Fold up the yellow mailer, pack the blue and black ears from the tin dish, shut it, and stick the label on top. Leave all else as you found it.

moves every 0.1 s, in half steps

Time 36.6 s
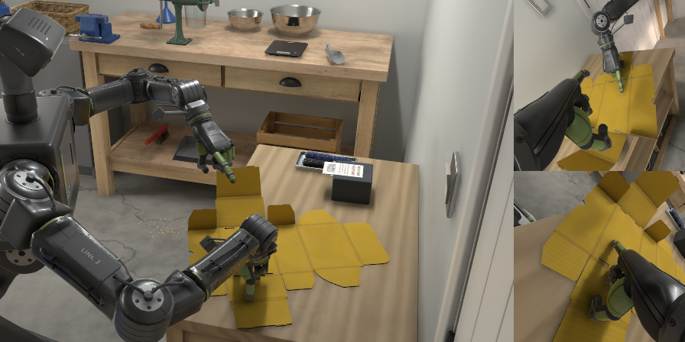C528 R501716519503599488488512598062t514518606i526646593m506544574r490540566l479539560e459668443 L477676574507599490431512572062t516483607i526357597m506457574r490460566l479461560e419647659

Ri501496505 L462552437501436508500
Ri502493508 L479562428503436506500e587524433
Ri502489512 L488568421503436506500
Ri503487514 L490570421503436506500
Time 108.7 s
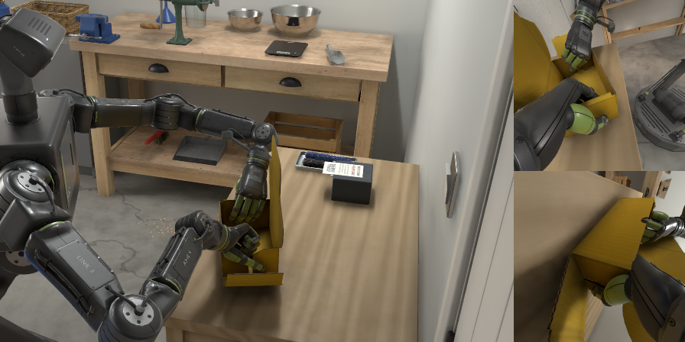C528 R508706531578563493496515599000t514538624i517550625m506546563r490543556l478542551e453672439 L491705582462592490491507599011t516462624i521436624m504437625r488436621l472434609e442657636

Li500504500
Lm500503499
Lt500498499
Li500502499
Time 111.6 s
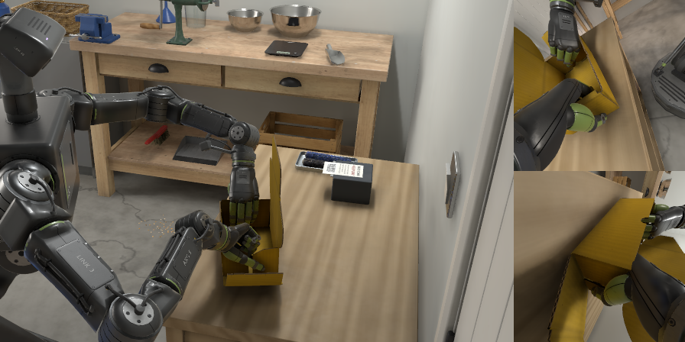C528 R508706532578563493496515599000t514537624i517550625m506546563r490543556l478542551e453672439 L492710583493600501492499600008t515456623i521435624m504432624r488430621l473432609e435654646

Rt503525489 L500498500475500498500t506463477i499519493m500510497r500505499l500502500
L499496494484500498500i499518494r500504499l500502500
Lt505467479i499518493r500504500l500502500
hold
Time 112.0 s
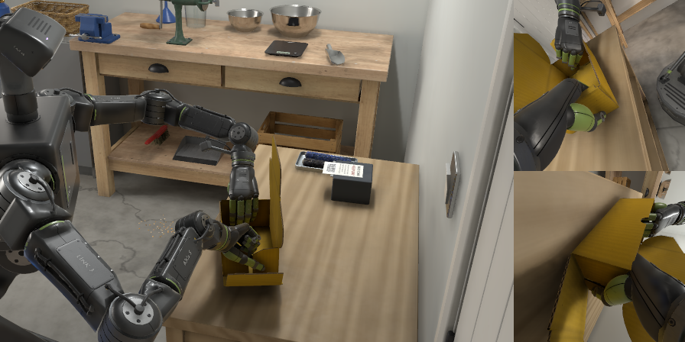C528 R508706532578563494496515599000t513538624i517550625m506546563r490543556l478542551e453672438 L492710583494600492492507599004t516454622i520436624m504435623r488434621l472434609e432658647

Ll500502500
L501494494496500503500t505469481i500517494r500503499
L503494493496500513500t504471483i500515494m500504498
L506492497496502525500t504473485i500514495m500504499l501500500
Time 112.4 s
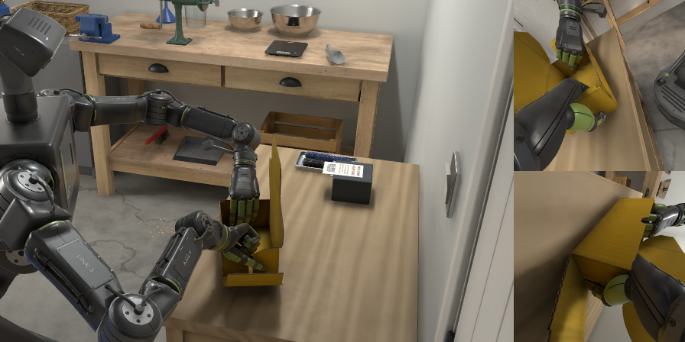C528 R508706532578563494496515599000t513538624i517550625m506546563r490543556l478542551e453672438 L492710583488599491493508599004t516454622i521436624m504435623r487435620l473434609e433658646

L506492497496502531500t503474486m500503499
L506496497496500531500t503475486i499513495r500501500e535496463
L506498497494500531500t503475487i499512496l499501500
L504506499497500533500m501501499
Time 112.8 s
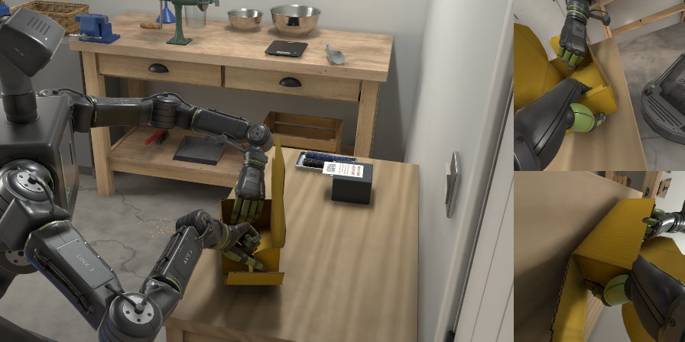C528 R508706532577563493496515599000t513538624i517550625m506546563r490543556l478542551e454672439 L492708583471595490494509599005t513456623i520437624m504436623r487436620l473434609e439657639

L504516497500498526500t506474487i500511497r500502500
L502526498503496520500t506473486m500502500
L500536498505496518500i500511496
L500540498505498520500t505473486r500502500
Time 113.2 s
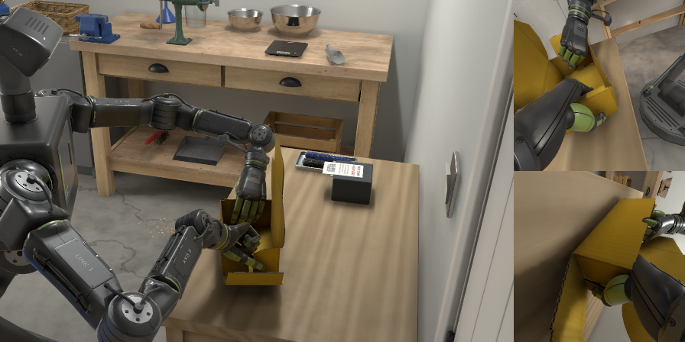C528 R507706532577563493497516599000t513538624i517550625m506546563r490543556l478542551e454672439 L492709583471595491494508600005t514456623i521437624m504436623r487437621l472435609e441657637

R506502499500500500500 L506502499500500500500
R506502499500500502500 Lm500501499l500499500
L504500497t504474486r501503499
L497500496500498512500m500502499l501500500
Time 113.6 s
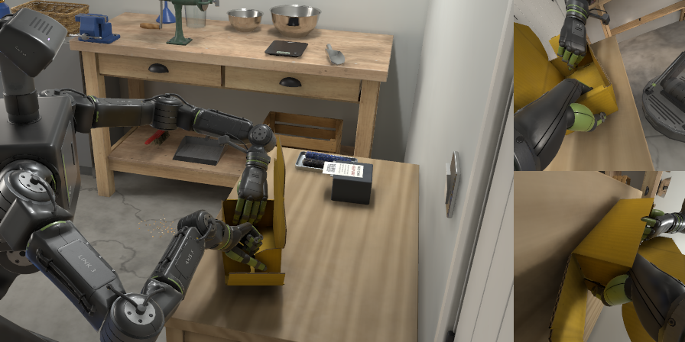C528 R509706531577563493497515599000t514538624i517550625m506546563r490543556l478542551e454672439 L494709583474596491495508600004t514456623i521437624m504436623r488437621l472434609e440657638

Ll501501500
hold
L496502499l500501500
L496508499500498512500
L494516499499498518500l499500500
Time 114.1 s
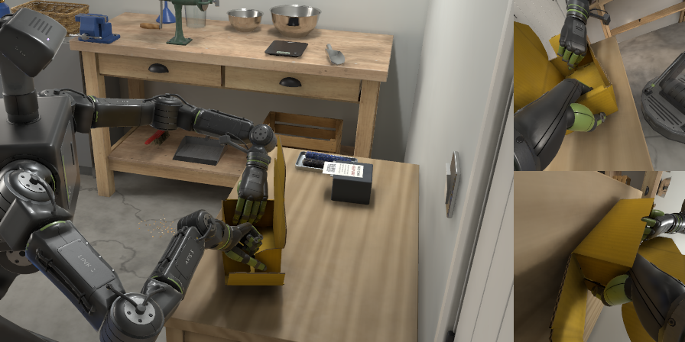C528 R509706531577563493497515599000t514538624i517550625m506546563r490543556l478542551e454672439 L494709583472596491495508600005t514456623i521437624m504436623r488437621l472435609e441657637

L494524499499498522500t505474486l500499500
L492534499502498528500
L490538499502496528500
L490540499502496526500l501501500
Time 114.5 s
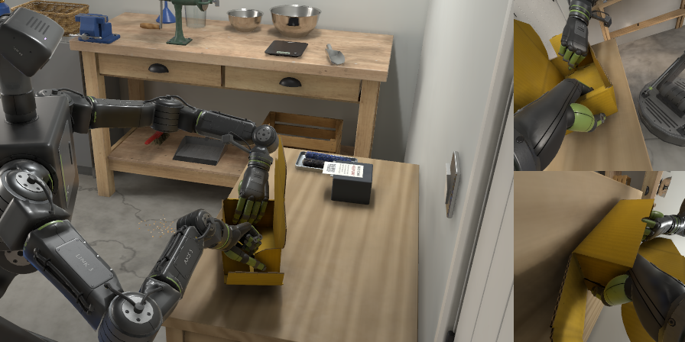C528 R508706531577563493497515599000t514538624i517550625m506545563r490543556l478542551e454672439 L494708583469594490495509599005t513457623i521438624m504437623r488437621l472434609e442658635

hold
hold
R504502499 L504502499500500502500
hold
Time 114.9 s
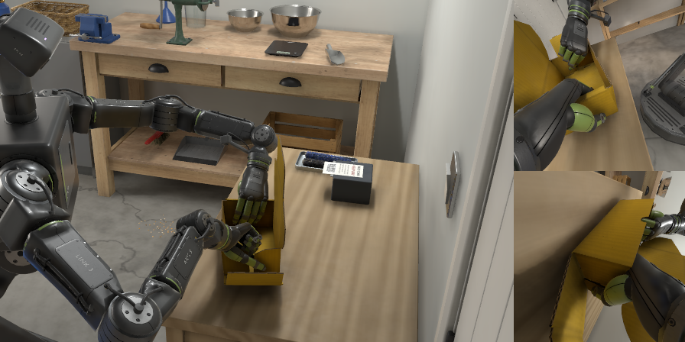C528 R508706531577563493497515599000t514538624i517550625m506545563r490543556l478542551e454672439 L494709583473596491496508600004t514456623i521437624m504436623r488437621l472435609e441658637

hold
R498500498500500500500 L498498498
hold
R496502501
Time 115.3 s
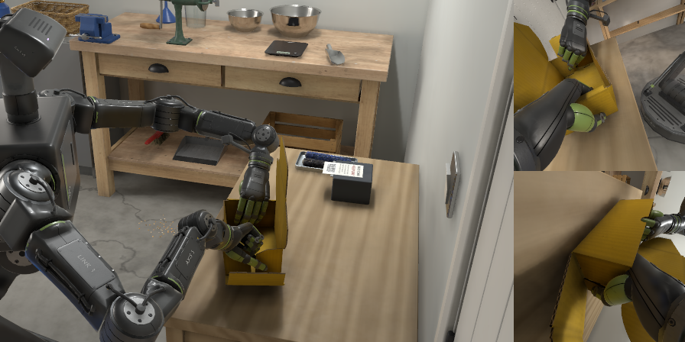C528 R509706531577563493497515599000t514538624i517550625m506545563r490543556l478542551e454672439 L495708583472595491496509600005t514456623i521437624m504436623r488437621l473435609e442658636

hold
R498500500t501516494i503485494 L496504499
R504492497t500503499i500497499 L496512499
R508486497t500498500i500501500 L496516499t504474487
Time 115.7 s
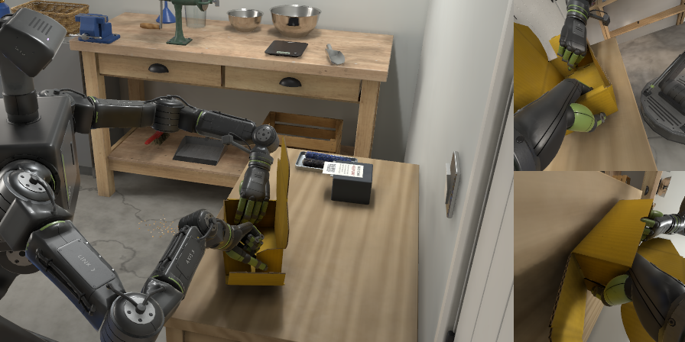C528 R509705531577564493497515599000t514537624i517551625m506545563r490543556l478542551e454671439 L495708583471595491496509600005t514456623i521437624m504436623r488437621l473435609e442658636

Rt500496500i500503500 L496516501l499499500
R502486500t501493500i499512500m500499502r500499501l500499501
R496464499t501488500i498517499m500500502r500497503l500499504 Lt504476487i500512496
R489436496t501491500i498512500m500499504r500498506l500499503 Li499513496l501501500
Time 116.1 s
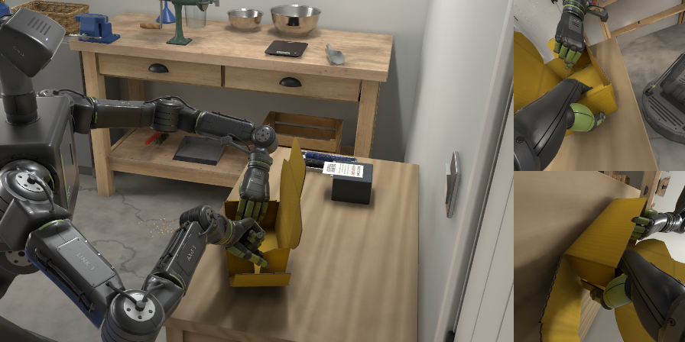C528 R510702531577563493497515599005t514531624i516558625m506545564r490542557l478541552e455669438 L495709582473596490496510599004t514455623i521436624m504436623r488437621l472434609e441658636

R482416488t500497500i499505500m500499507l501499506 Lt504475488i499515496m500504499l501503500
R467414493509506505500t500502500r500500503l501499504
R434434516529516516500m500501504r500500502l501499504
R407456538544524526500m500500502r500500502
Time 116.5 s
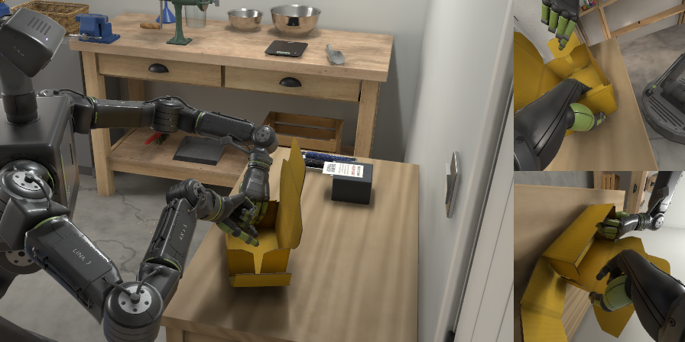C528 R501685530574567495501506600014t515527624i515567625m507544571r490540563l479539558e456664436 L495709582473596490496510599004t514455623i520436625m504436624r488437621l472436609e441658636

R400468549551528531500m500500502r500500502 Lt503475487i500516494m501505498r500503499l500499500
R411478555553530531500r500500502
R429496569553530531500m500500502r500500502
R449514582553530531500
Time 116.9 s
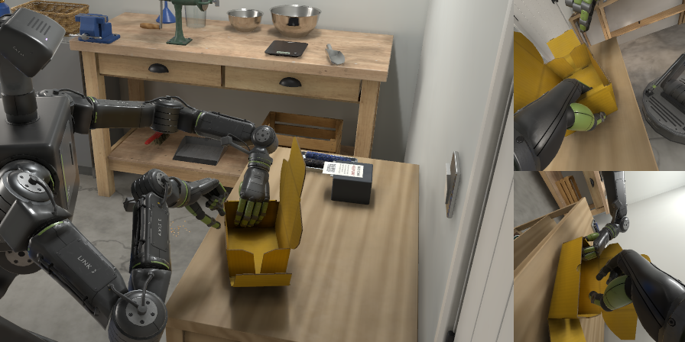C528 R482681543557581511524470592013t515527624i515567625m507544573r490540565l479539559e456676445 L495709582473596489496510599004t514455623i521436625m504436623r488437621l472436609e441658636

R468532598553528531500 Ll501501500
R481544606553528529500e461602595 L495514505
R486548609553528529500e443600595
R485542593544524524500e437582582
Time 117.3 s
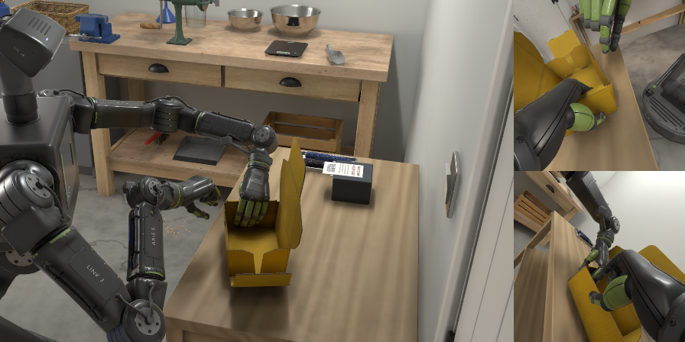C528 R477689565543584534552447567013t515527624i515566625m507544574r490540566l479539559e448697465 L495709582473596489496510599004t514455623i521436625m505436623r488437621l473436609e441659636

R491524552524514513500e460544544
R498506514508504503500
hold
hold
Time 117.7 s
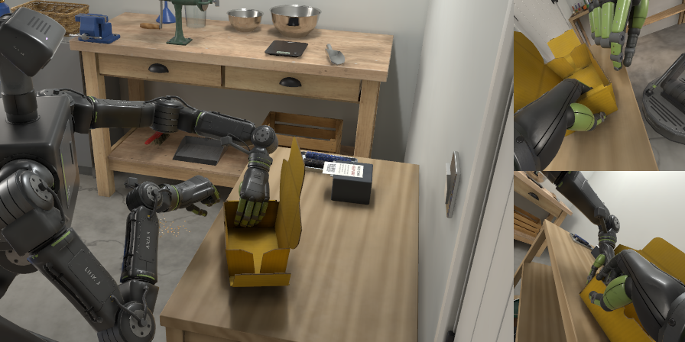C528 R475692572540582540559443558013t515527624i515566625m507544574r490540566l479539559e443703470 L495709582473596490496510599004t514455623i521436625m505436623r488437621l473436609e441658636

hold
R500500500
R500502502
hold
hold
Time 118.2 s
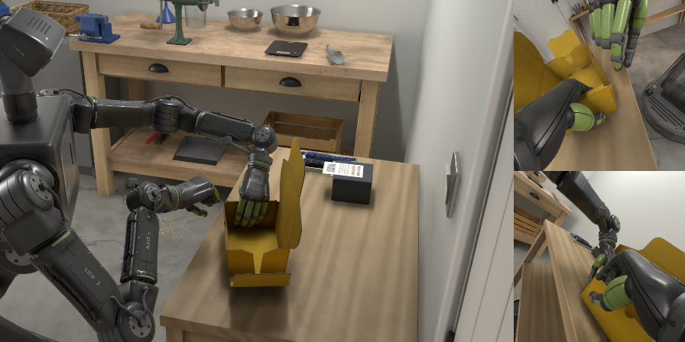C528 R475692572540582540558443558013t515527624i515567625m507544574r490540566l479539559e443703470 L495709582473596490496510599004t514455623i521436625m505436623r488437621l473436609e441658636

hold
Rt500499500i500501500
Rt500493502i500509502m499501506r500499503l500500501
Rt500480502i499523502m498509529r500498518l501496509
Rt500469500i501531500m497536547r498518546l500505534 Ll499500500
Rt501469497i505527497m497559541r497557551l496535547
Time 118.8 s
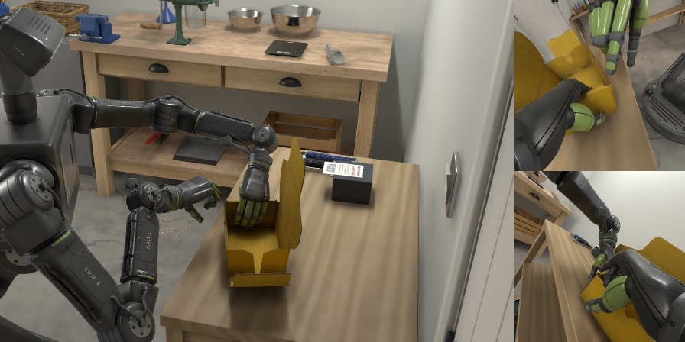C528 R475692572540582540558443558061t514503626i515595627m504563615r489545601l480537584e443703470 L495709582473596490496510599004t514455623i521436625m505436623r488437621l472436609e441658636

Rt501479496i505517496m499553520r498562535l491564532
Ri505508498m501526503r500547509l494556509
Rm501510500r500520498
Rt500499500r500509498l500509496
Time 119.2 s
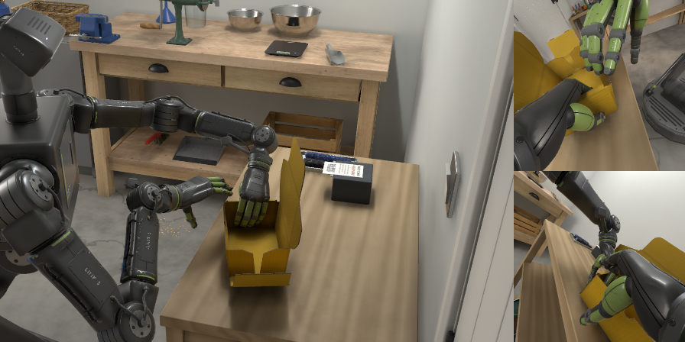C528 R475692572540582540558443558096t515488623i521605624m504605625r488604622l472600605e443703470 L495709582473596490496510599004t514455623i521436625m505436623r488437621l472436609e441658636

Rr500504499l500504498
hold
R501496492500498500500t500511502i500495502m500494500r500494500l500494503
R501480453494488501500t500512501i500488501m500488499r500488500
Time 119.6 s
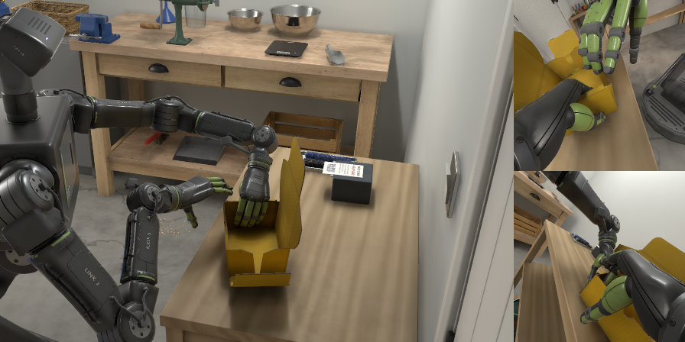C528 R475691571539582541557443559095t515494624i521603625m504603626r488603622l472599605e443702470 L495709582473596489496510599004t514455623i521436625m505436623r488437621l472436609e441658636

R503464411488478500500t500514501m500489500r500488500l500495503
R506456386486472498500t500511500i500489500m500488500r500489500l500492503
R507456384486470500500t500512500i500489500m500488500r500488500l500487503 Lt502476487l501500500
R518458388486470500500t500511500i500488500m500488500r500488500l500490502
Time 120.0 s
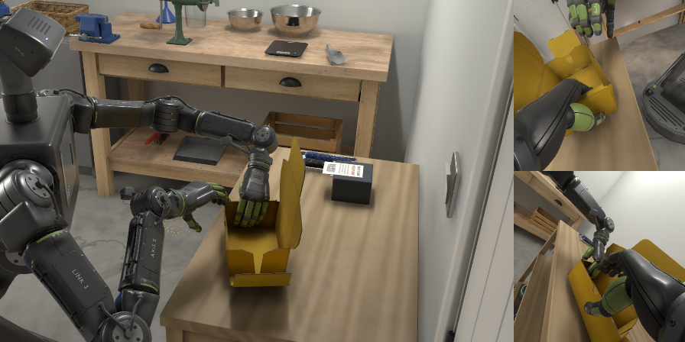C528 R476683548532586539543450575063t515509625i521587626m504587625r488587622l472586609e447686444 L495709582473596490496510599004t514455623i521436625m505436623r488437621l472436609e441658636

R530460390486470500500t500510500i500490500m500488500r500488500l500493500
R542464397486472500500t500503500i500496500m500495500r500495500l500495500
R548466402488474500500t500502500i500495500m500495500r500495500l500495500
R554466401488474500500t500498500i500499500m500499500r500498500e463440451
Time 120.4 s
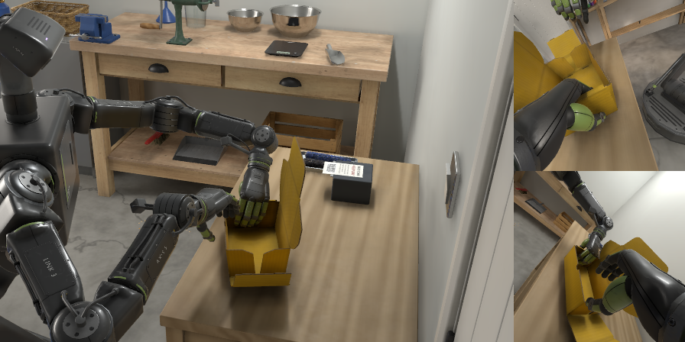C528 R485676525526590536526458587049t515515625i521578626m504578625r488578622l472580609e440662421 L495709582473596489496510599004t514455623i521436625m505436623r488437621l473436609e441658636

R554468399488472500500t500507499i500495499m500497499
R550478400492470501500t500502500i500498500m500499500
R550490398496470503500t500508499i500495500m500497500
R548512398505474507500t499499500i500501500m500500501
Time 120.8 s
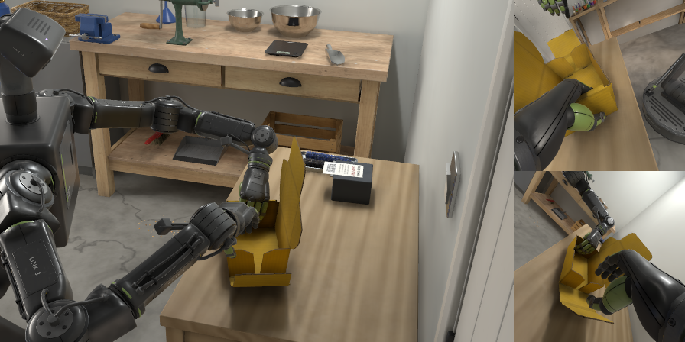C528 R495673503518592536507463592040t515520624i521574625m504576625r488577622l472579609e434657416 L495709582473596489496510599004t514455623i521436625m505436623r488437621l473436609e441658636

R548530398514478510500i500501500
R548546400518480512500m500501500
R545556408520478511500
R532576455522478513500
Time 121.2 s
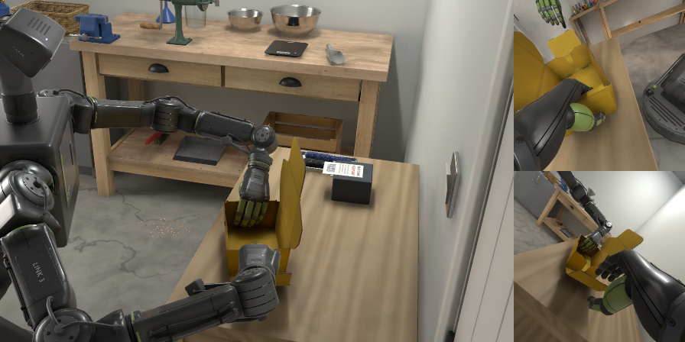C528 R505683483504586551497449586044t515517624i521576625m504576625r488577622l472579609e435662418 L495709582473596490496510599004t514455623i521436625m505436623r488437621l473436609e441658636

R516594510520478513500
R502572530512484510500
R499530518
hold
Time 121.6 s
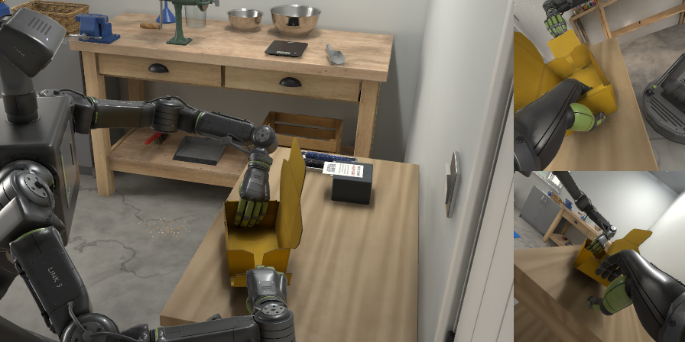C528 R505695486494582557493442581044t515517624i521576625m504576625r488577622l472579609e441671426 L495709582473596489496510599004t514455623i521436625m505436623r488437621l473436609e441658636

hold
hold
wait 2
R501498504
hold
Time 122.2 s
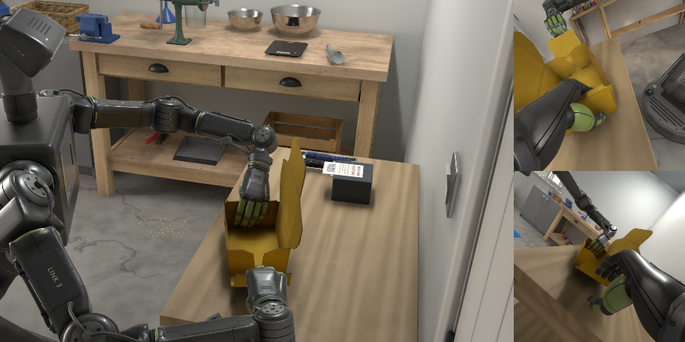C528 R506695486494582557493443582044t515517624i521576625m504576625r488577622l472579609e441671426 L495709582473596489496510599004t514455623i521436625m505436623r488437621l473436609e441658636

R499498504
hold
hold
R498486541e507496503
R495472579e514498510
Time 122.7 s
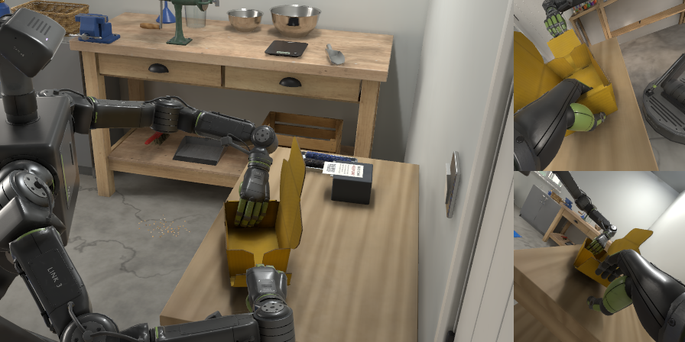C528 R505694489494582557493443582044t515517624i521576625m504576625r488577622l472579609e442671426 L495709582473596490496510599004t514455623i521436625m505436623r488437621l473436609e441658636

R494466584
R493466566 Lt502476489i499517494
R494468555
R494472555
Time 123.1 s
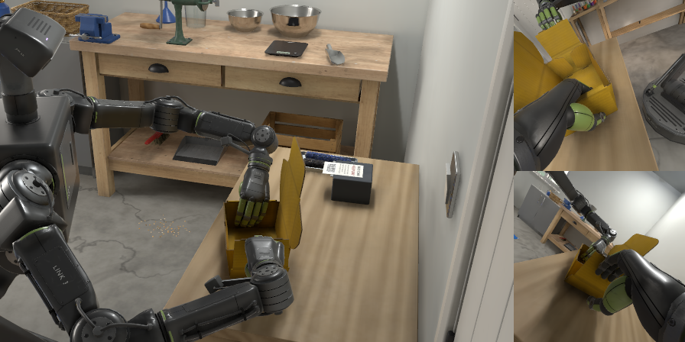C528 R504687504494582557493443582044t515517624i521576625m504576625r488577622l472579609e445671429 L495709582473596489496510599004t514455623i520436625m505436623r488437621l473436609e441658636

R495478559
R495484559
R495490559e517502518
R493496560e517502518
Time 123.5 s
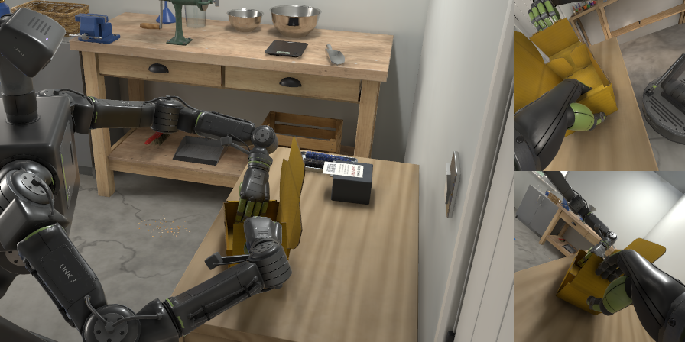C528 R503684517494582557493443582044t515517624i521576625m504576625r488577622l472579609e449672433 L495709582473596489496510599004t513455624i520436625m505436623r488437621l473436609e441658636

R492504558
R496512553
R507522546502500500500
R516528538504500499500
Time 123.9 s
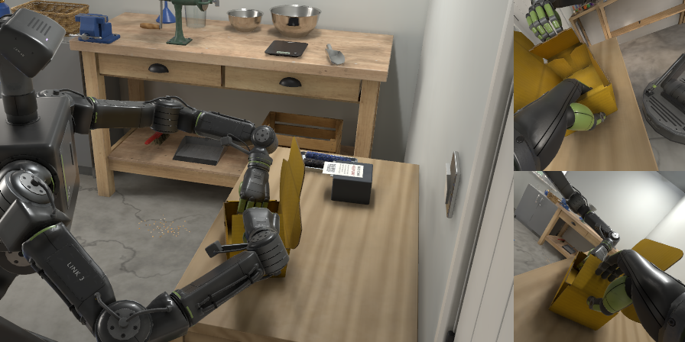C528 R503686528494581558493442581044t515517624i521576625m504576625r488577622l472579609e452674438 L495709582473596489496510599004t513455624i520436625m505436623r488437621l473436609e441659636

R510532527498498500500
R499532518490498501500
R494530513480498503500
R491532509472498502500
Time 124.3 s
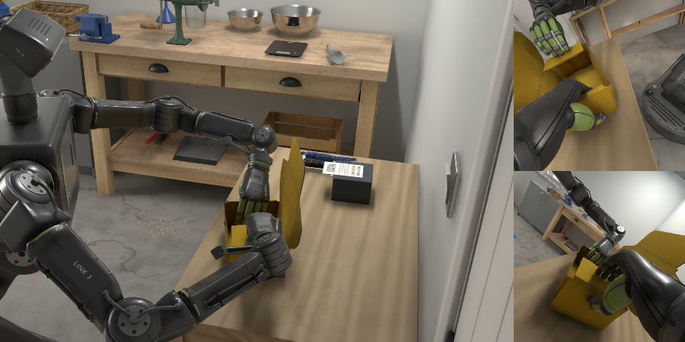C528 R504693532492585552492447585044t515517624i521576625m504576625r488577622l472579609e454675442 L495709582473596490496510599004t513455624i520436625m505436623r488437621l473436609e441659636

R493530507468498501500
R493528507466498501500
R493526507465498499500e522472513
R491526507467500497500e520472511
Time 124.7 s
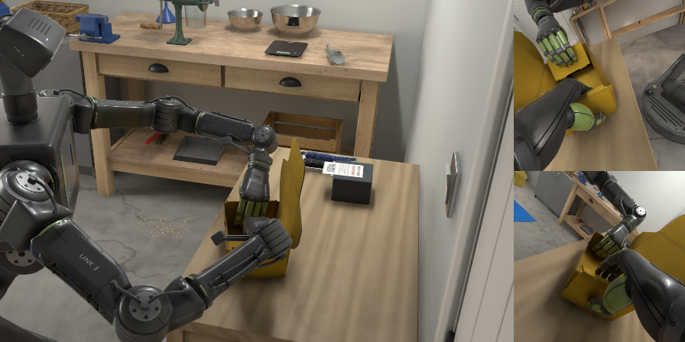C528 R502700533491595530491469595045t515517624i521577625m504577625r488577622l472579609e458671444 L495709582473596489496510599004t513455624i520436625m505436623r488437621l473436609e441659636

R493524505467500497500
R497522505469500496500
R499512504481500497500m500499500
hold
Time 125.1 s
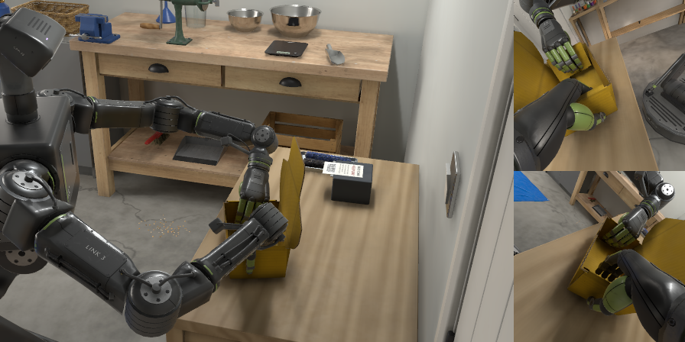C528 R501704533494599511491489599045t515517624i521577625m504577625r488577622l472579609e462667448 L495709582473596489496510599004t513455624i520436625m505436623r488437621l473436609e441658636

R500500498498500500500
hold
Ri500499500m500499500
hold
hold
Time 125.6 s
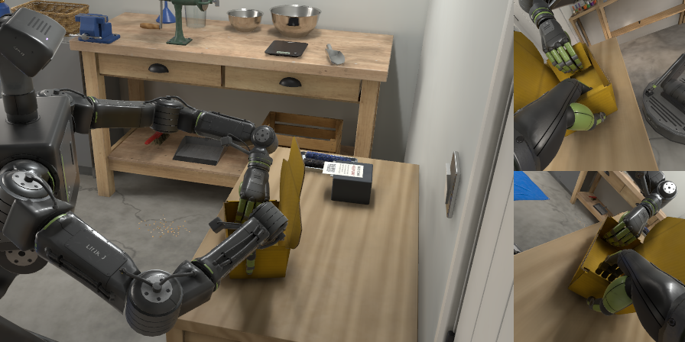C528 R502704533493599510491489599045t515517624i521576625m504577625r488577622l472579609e462667448 L495709582473596489496510599004t513455624i520436625m505436623r488437621l473436609e441658636

Rm500498500
R498500498
Lt503476488m499504499l499500500
hold
hold
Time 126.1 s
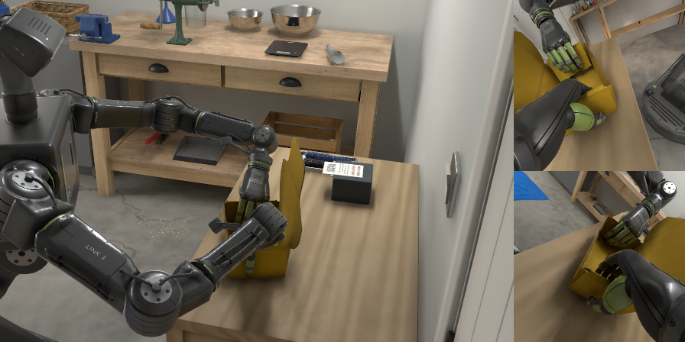C528 R501704533493599510491489599044t515517624i521576625m504576625r488577622l472579609e462667447 L495709582473596489496510599004t513455624i520436625m504436624r488437621l472436609e441658636

R498502498492500499500t500505500i500494500m500499500r500495500l500495500
R497504496486500500500i500495500
R498506498482500501500t500505500i500500499r500495500l500495500
R499508496482500499500t500504500i500501500r500499500l500495500
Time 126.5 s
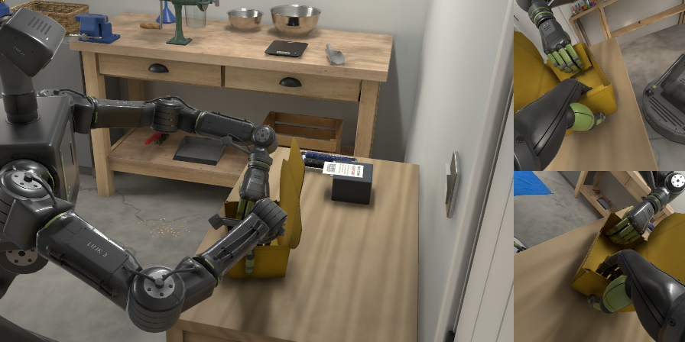C528 R501705532494600502491497600039t515522624i521574625m504576625r488574622l472574609e463665449 L495709582473596489496510599004t513455624i520436625m503436624r488437621l472436609e441658636

R499510494482500499500t500504500i500501500l500495500
R499510494482500499500t500504500l500495500
R499512494480500499500t500504500l500495500
R499510494480502501500t500504500l500495500
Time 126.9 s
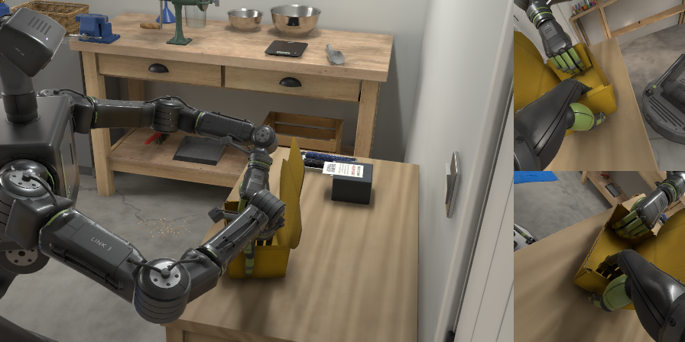C528 R501707531495599489491510599035t515526624i521576626m504576625r488574622l472568609e466663452 L495709582473596489496510599004t513455623i520436625m503436624r488437621l472436609e441658636

R499512494480502501500t500504500l501500500
R499512492482500501500t500504500
R499508494488500500500t500504500
Rt500503500
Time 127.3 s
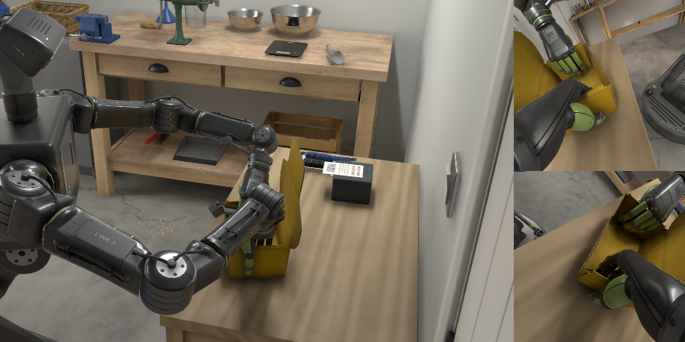C528 R501708530495597478491521597030t515531624i521576626m504576625r488574622l473568609e468661455 L495709582473596489496510599004t513455623i520436625m503436624r488437621l472436609e441658636

Rt500503500
Rt500503500
R499504496t500503500
Rt500501500
R499504494510500503500t501513495i500491499m500495499r500497499l500504500
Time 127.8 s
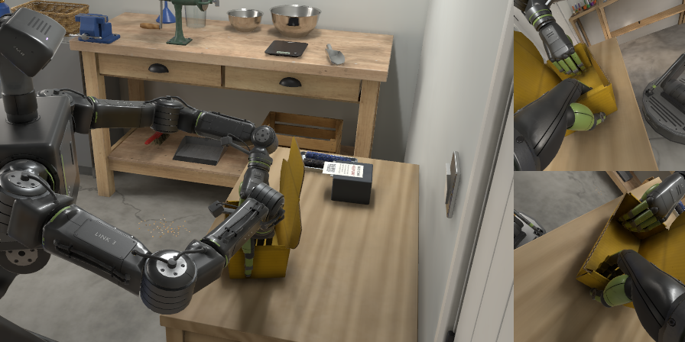C528 R501708530495598479491521597027t515534625i521576625m504576626r488574622l473568609e468661455 L495709582473596489496510599004t513455623i520436625m503436624r488437621l472436609e441658636

R499502492521500503500t503528487i499483496m500491497r500495499
R499502492527502502500t505538478i499477493m500487496r500494499 Lt502477488i500518493l501500500
R499500496529502502500t505534481i499479494r500494499l500499500
R500498502531500504500t504530483r500494499
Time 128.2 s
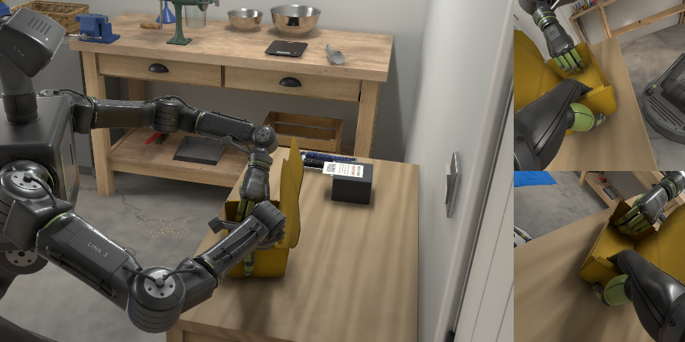C528 R501709528493600497492502600005t516547619i520566624m504567623r488568621l473571609e463665449 L495709583473596490496509599004t513456624i521437624m503437624r488438621l472436609e441658636

R499496506529500504500t503525486i500484495m501493498
R499496508518500501500t503525487i500483495r500497500l500498500
Rt503525486i500483494m500494498r500497500
Rr500497499
Rm500495499r500496499l500498500
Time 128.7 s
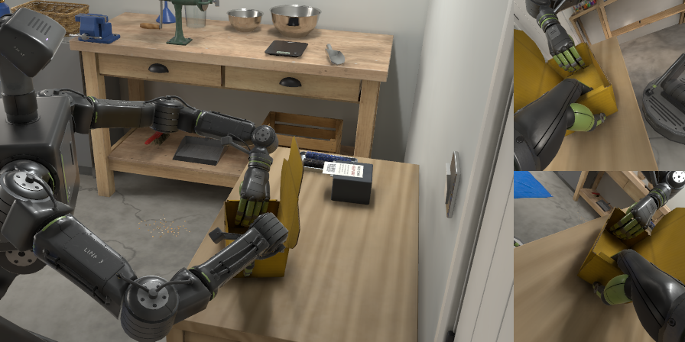C528 R501709528492599507491493599004t517547620i521565624m504565623r488565621l473569609e460668446 L495709583473596490496509599004t513456624i521438624m503437623r488438621l472436609e441658636

R499494510502500502500t502524487i499485495
R501494508502502512500t501522489i499486495m500496499e508496511
R503496508501502522500t501520490i499487496m500497499e513494520
R503498508501502524500t501519490i500488496r501498499
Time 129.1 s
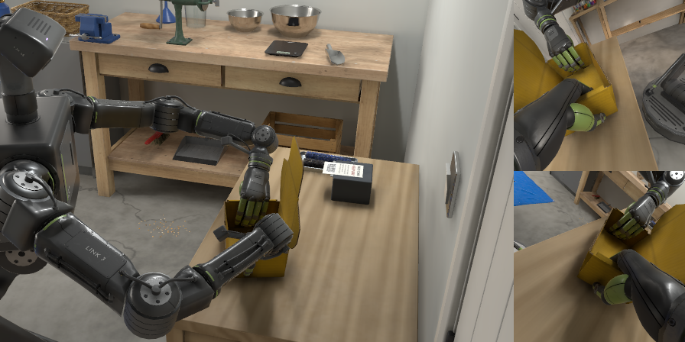C528 R501709528484599507492492599004t516545621i520564624m504565624r487564621l473568609e462667448 L495709583473596490495509599004t513456624i521438624m503437623r488438621l472436609e441658636

R503500508500502524500t501520490i500490496m500498499r501499500
R501508508497500523500t501520490m500499500
R499518506495500521500i500492497r500499500
R497528505495502521500t504525488i500490497m500497499r500498500l499499500
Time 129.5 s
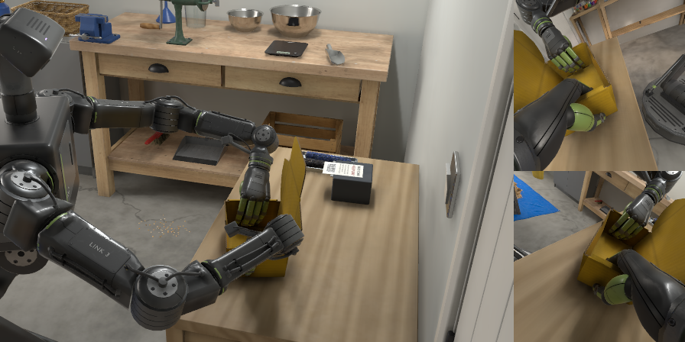C528 R501708528475597506491492599005t514544622i521563624m504564623r488564621l473568609e464667452 L495709583472595490495509599004t513456623i521437624m503437623r488438621l472436609e442658636

R495534505497502521500
R497534505497502521500l500498500
Rr500498500
Rl500498500
Lt503475488i500515494r501501500
